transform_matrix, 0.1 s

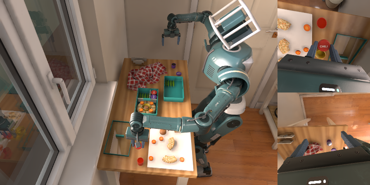R 358 -402 153, 0 -1 -100, -98 -19 1, 110. L 530 494 84, -1 -1 -100, 100 -9 -1, 40. Base. Camera 438 1136 1099, 9 -71 -70, -100 -10 -3
right matrix: 0.192 -0.981 -0.004 0.358 -0.981 -0.192 -0.010 -0.402 0.009 0.006 -1.000 0.153; gripper: 0.110
left matrix: 0.093 0.996 -0.006 0.530 0.996 -0.093 -0.007 0.494 -0.007 -0.005 -1.000 0.084; gripper: 0.040
base: 0.000 0.000 0.000

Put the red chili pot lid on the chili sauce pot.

right matrix: 0.192 -0.981 -0.005 0.358 -0.981 -0.192 -0.011 -0.402 0.010 0.007 -1.000 0.153
left matrix: 0.155 0.988 -0.005 0.519 0.988 -0.155 -0.002 0.541 -0.003 -0.005 -1.000 0.081; gripper: 0.035
